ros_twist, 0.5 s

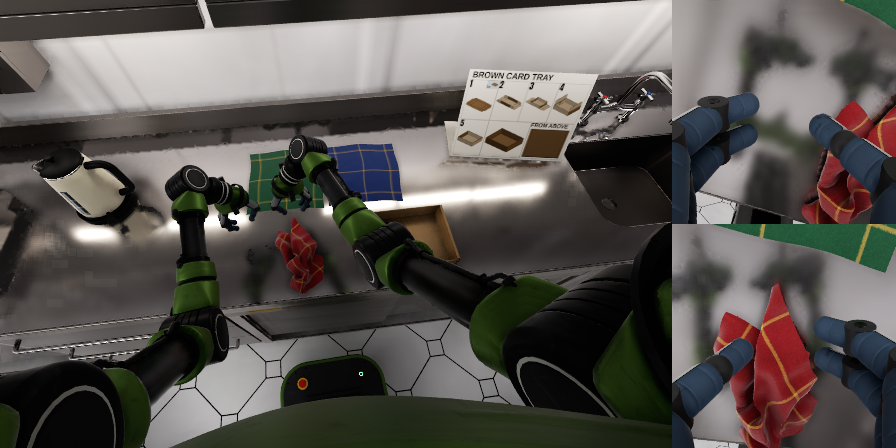R 613 49 104, 0 -1 -100, 24 -97 1, 40, tips 0 -30 145, 12 28 146, -12 28 146. L 586 202 110, 0 0 -100, 31 -95 0, 34, tips 0 26 146, 12 -25 147, -12 -25 146. Base. Camera 100 -8 907, 48 -7 -88, -15 -99 0

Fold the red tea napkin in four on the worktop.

right_twist: {linear: {x: 0.000, y: 0.000, z: -0.039}, angular: {x: 0.00, y: 0.00, z: 0.00}}
right_gripper: {position: 0.041}
right_thumb: {thumb_x: 0.000, thumb_y: 0.000, thumb_z: 0.000}
right_index: {index_x: 0.000, index_y: 0.000, index_z: 0.000}
right_middle: {middle_x: 0.000, middle_y: 0.000, middle_z: 0.000}
left_twist: {linear: {x: 0.001, y: 0.000, z: -0.041}, angular: {x: 0.00, y: 0.00, z: 0.00}}
left_gripper: {position: 0.034}
left_thumb: {thumb_x: 0.000, thumb_y: 0.000, thumb_z: 0.000}
left_index: {index_x: 0.000, index_y: 0.000, index_z: 0.000}
left_middle: {middle_x: 0.000, middle_y: 0.000, middle_z: 0.000}
cmd_vel: {linear: {x: 0.000, y: 0.000}, angular: {z: 0.000}}
